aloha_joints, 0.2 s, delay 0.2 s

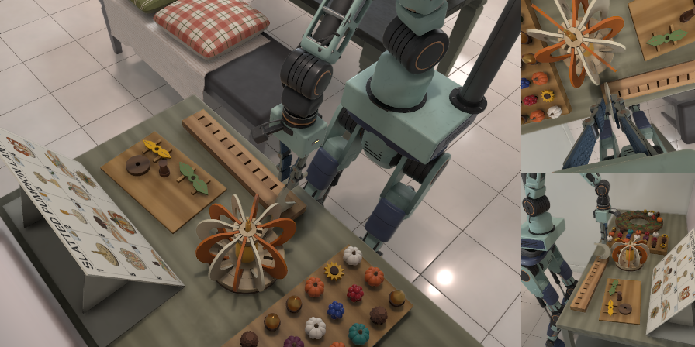R joints 18 13 20 125 -6 42 8, 402 1 159, 0 0 -100, -4 -100 0, 16. Torso joints 406. Base. Camera 888 368 939, -45 -42 -79, -73 68 6
[0.316, 0.230, 0.346, 2.188, -0.110, 0.736, 0.140, 0.12, 0.406, 0.000, 0.000, 0.000]

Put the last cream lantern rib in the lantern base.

[0.338, 0.297, 0.376, 2.211, -0.171, 0.656, 0.195, 0.12, 0.406, 0.000, 0.000, 0.000]
